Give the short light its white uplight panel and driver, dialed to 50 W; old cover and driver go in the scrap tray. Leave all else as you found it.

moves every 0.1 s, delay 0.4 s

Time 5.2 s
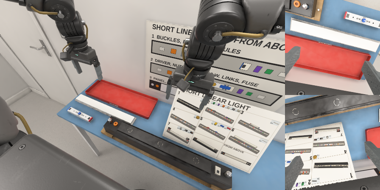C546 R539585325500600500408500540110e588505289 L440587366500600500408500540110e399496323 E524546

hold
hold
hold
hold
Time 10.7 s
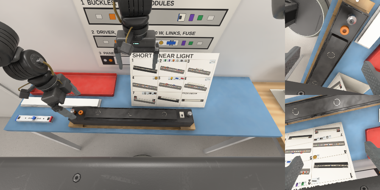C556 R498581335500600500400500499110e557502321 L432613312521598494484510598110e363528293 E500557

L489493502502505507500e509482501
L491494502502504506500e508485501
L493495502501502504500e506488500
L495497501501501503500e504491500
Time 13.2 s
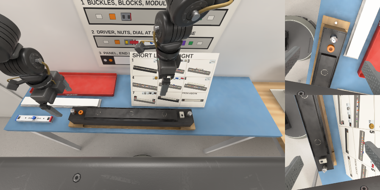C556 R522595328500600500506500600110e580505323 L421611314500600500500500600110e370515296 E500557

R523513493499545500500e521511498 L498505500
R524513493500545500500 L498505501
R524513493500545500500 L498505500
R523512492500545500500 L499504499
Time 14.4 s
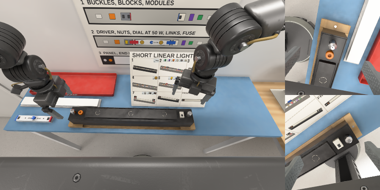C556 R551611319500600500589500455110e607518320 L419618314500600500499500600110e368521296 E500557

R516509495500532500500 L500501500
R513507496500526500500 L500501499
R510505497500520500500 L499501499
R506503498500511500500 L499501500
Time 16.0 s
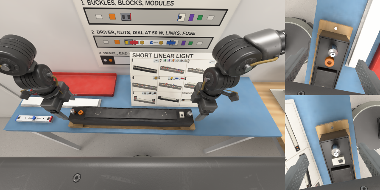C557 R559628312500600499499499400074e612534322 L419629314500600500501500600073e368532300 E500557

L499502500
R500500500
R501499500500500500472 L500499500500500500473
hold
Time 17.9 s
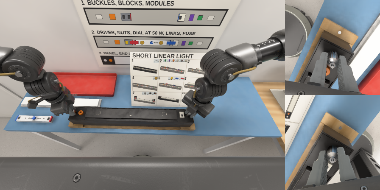C556 R558635312501600500576500436019e611539323 L419635314500600500472500596019e368537300 E500557

R500500500500446500500 L501500500500482500500
R500500500500446500500 L501500500500481500500
R500500500500446500500 L501500500500481500500e501496501
R500500500500446500500 L501500500500481500500
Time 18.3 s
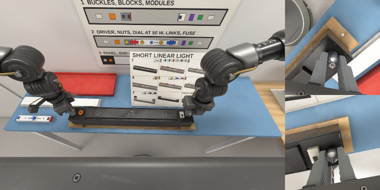C556 R558635312500600500600499509019e612540323 L419635314500600500447500585019e367538300 E500557

R500500500500446500500e500500500 L501500500500482500500
R500500500500447500500 L501500500500482500500
R500500500500446500500 L501500500500481500500
R500500500500445500500 L501500500500481500500
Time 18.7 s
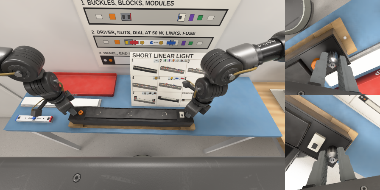C556 R558635312500600500565500576019e612541323 L419635314500600500426500568019e368538300 E500557

R500500500500446500500e499499500 L501500500500482500500
R500500500500446500500 L501500500500481500500
R500500500500446500500 L501500500500481500500
R500500500500446500500 L501500500500481500500
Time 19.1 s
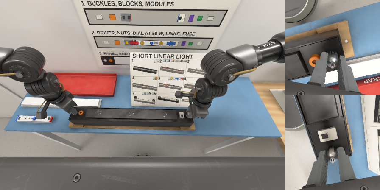C556 R558636312500600500492500600019e612542322 L419636314500600500411500546019e368538300 E500557

R500500500500446500500e499501500 L501500500500482500500
R500501500500450500500 L501500500500483500500
R500501500500468500500 L501500500500489500500
R500501500500488500500
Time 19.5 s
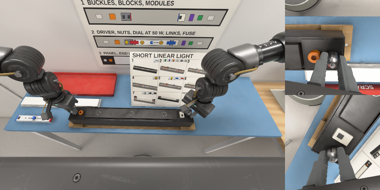C556 R558635312500600500424500565019e613542322 L419635314500600500402500520019e367538300 E500557

hold
hold
R500501500500503500515 L501500500500503500514
R500501500500509500507 L501500500500509500507e502496502
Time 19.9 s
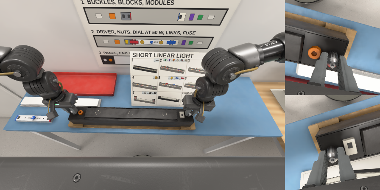C556 R558634312500600500400500504019e613542322 L419634314500600500400500498019e367538300 E500557

R500501500500527500500 L501500500500527500500
R500500500500545500500e497496501 L500500500500545500500
R500500500500554500500 L499500500500555500500
R500499500500555500500 L499500500500557500500
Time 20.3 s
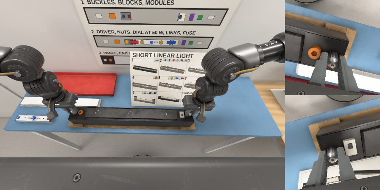C556 R558634312500600500400500505019e613542322 L419635314500600500400500500021e367538300 E500557

R500500499500555500500 L499500499500557500500e500498500
R501500500500555500500 L500500500500557500500
R501500500500555500500e499497500 L501500500500557500500
R500500500500556500500 L501500500500557500500
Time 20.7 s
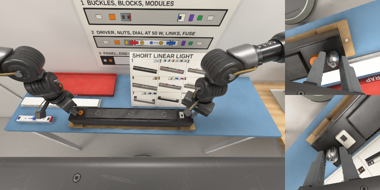C556 R558635312500600500423500564026e612542322 L419635314500600500421500561026e367538300 E500557

R499500500500556500500 L500499500500557500500e499500500
R499499500500555500500 L499499500500557500500e499498500
R500500500500554500500 L499500500500557500500
R501500500500555500500 L500501499500557500500e499499500
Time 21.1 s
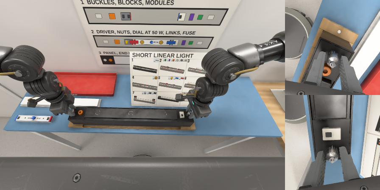C556 R558634312500600500492500600026e612540322 L419634314500600499491501600026e368537300 E500557

R501500500500555500500 L501500500500556500500
R500500500500555500500e498495501 L501500500500557500500
R500500500500556500500 L500500500500557499500
R500499500500555500500 L499500500500557499500e498497498
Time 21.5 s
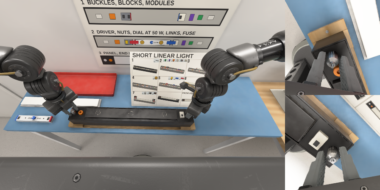C556 R558635312500600500566500575026e612541323 L419635314500600499568501574026e368537301 E500557

R500500499500555500500 L499500500500557500500
R500500499500555500500 L500499500501557500500
R500500500500555500500 L501500500500556500500
R500500500500555500500e498497501 L500500500500556500500e501500500
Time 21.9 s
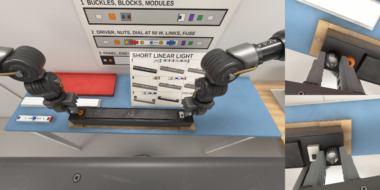C556 R558635312500600500600500494026e612540323 L419635314500600500599500490026e368537300 E500557

R500500500500555500500 L500500500500557500500
R500500500500554500500 L500500500500557499500
R500500500499555500500 L500500500500557500500e498498499
R500500500499556500500 L500500500500557500500
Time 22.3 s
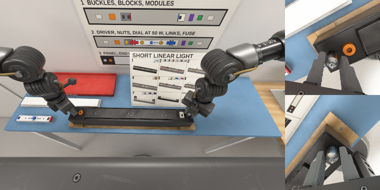C556 R558635312500600500572500431026e611540323 L419635314500600500568500426026e368538301 E500557

R500500500500556500500e498496501 L501499500500557500500
R500500499500551500485 L500500500500553500484
R500500499500530500500 L500500500500532500500
R500500499500505500500 L500500499500505500500
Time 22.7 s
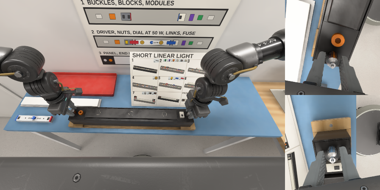C556 R558635312500600500501500400026e611539323 L419635314500600500492500400026e368537300 E500557

R500500500500476500500 L500500500500475500500
R500500500500455500500 L500500500500454500500e501500500
R500500500500446500500 L500500500500444500500
R500500500500445500500e500500500 L500500500500443500500
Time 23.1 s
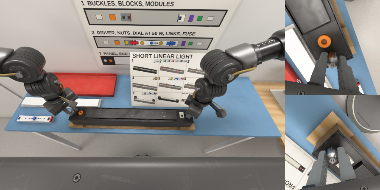C556 R558636312500600500447500415019e611539323 L419636314500600500438500422019e368538301 E500557

R500500500500445500500 L500500500500443500500
R500500500500444500500 L500500500500442500500e501497501
R500500500500444500500 L500500500500442500500
R500500500500445500500e501500500 L500500500500443500500
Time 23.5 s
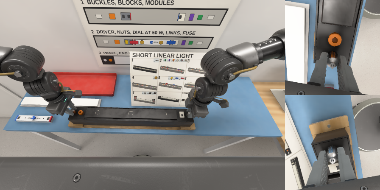C556 R558635312500600500507500400019e611539323 L419635314500600500498500400019e367537300 E500557

R500500500500445500500 L500500500500444500500
R500500500500445500500 L500500499500443500500
R500500500500445500500e500500500 L500500499500443500500e502498501
R500500500500445500500 L500500499500443500500
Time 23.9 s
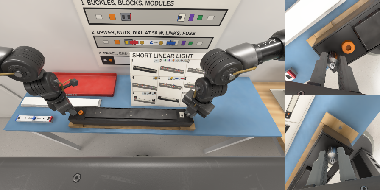C556 R558635312500600500577500436019e611540323 L419635314500600500573500431019e368537301 E500557

R500500500500444500500 L501500499500442500500
R500500500500445500500 L501500499500443500500
R500500500500445500500e501500500 L501500499500443500500e501499501
R500500500500445500500 L501500499500443500500
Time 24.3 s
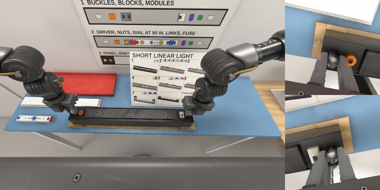C557 R558635312500600500599500510019e611540323 L419635314500600500600500507019e368537300 E500557

R500500500500444500500 L501500500500443500500
R500500500500445500500 L501500500500443500500
R500500500500445500500e501500500 L501500500500443500500e500500500
R500500500500445500500 L501500500500443500500
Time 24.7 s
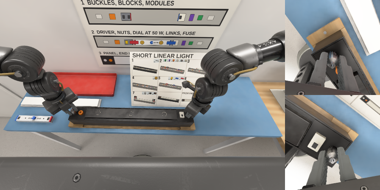C556 R558635312500600500562500579019e612541323 L419635314500600500562500578019e368537300 E500557

R500500500500444500500 L501500500500443500500e501498501
R500500500500445500500 L501500500500443500500
R500500500500445500500e500501500 L501500500500442500500
R500500500500445500500 L501500500500443500500
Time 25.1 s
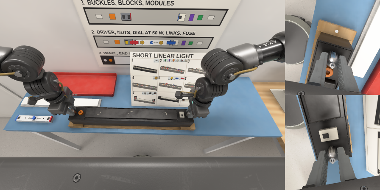C556 R558635312500600500487500599019e612541323 L419635314500600500485500599019e368537300 E500557

R500500500500444500500e500499500 L501500500500443500500e499498500
R500500500500448500500 L501500500500447500500
R500500500500467500500 L501500500500466500500
R500500500500488500500 L500500500500487500500
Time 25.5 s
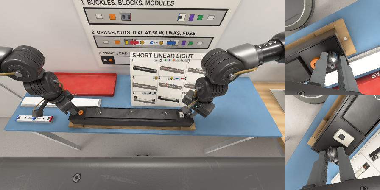C556 R558635312500600500419500559019e613542322 L419635314500600500416500555019e368537300 E500557

hold
hold
R500500500500503500514e499497500 L500500500500503500515
R500499500500509500507e497490501 L501500500500509500507
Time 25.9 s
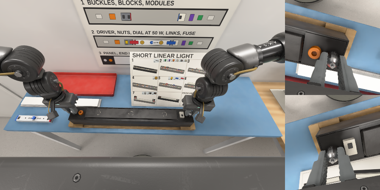C556 R558635312500600500400500504019e613542322 L419635314500600500400500498019e368537300 E500557

R500499500500526500500e495487502 L501500500500527500500
R500499500500543500500 L500500500500545500500
R500500500500552500500 L499500499500554500500
R501501500500554500500e500498499 L500500499500555500500e499499500
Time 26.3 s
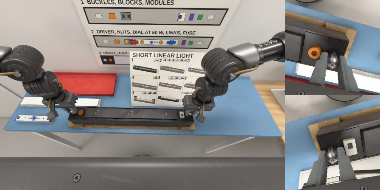C556 R558634312500600500400500507019e612541322 L419634314500600500400500500019e367537300 E500557

R501500500500555500500 L500500500500556500500
R500499499500554500500 L500500500500556500500
R500499500500554500500 L500499500500556500500e500500500
R500500500500554500500 L500500500500556500500
